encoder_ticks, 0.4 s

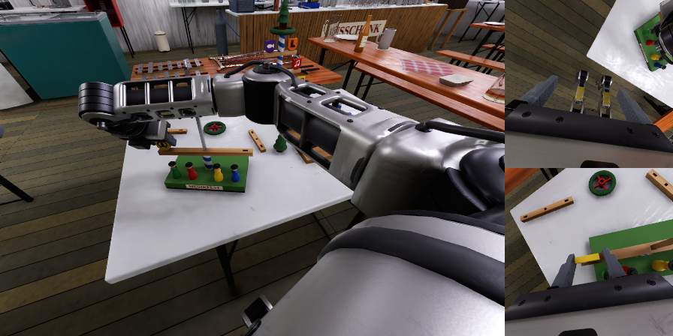R joints 86 13 -90 72 -129 94 100, 601 -109 130, 44 -38 -81, -66 -75 -1, 49. L joints 135 32 -104 96 -52 97 -118, 386 120 354, 0 0 -100, 0 -100 0, 110. Torso joints 318. Base. Head -38 45. Camera 104 -50 454, 56 -43 -71, -61 -79 0
3026,2192,1023,2865,585,3116,3185,49,3583,2412,867,3145,1461,3155,709,110,318,0,0,2048,1620,2561

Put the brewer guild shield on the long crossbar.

3038,2191,1031,2886,594,3140,3194,49,3584,2412,867,3145,1461,3155,709,110,318,0,0,2048,1622,2560
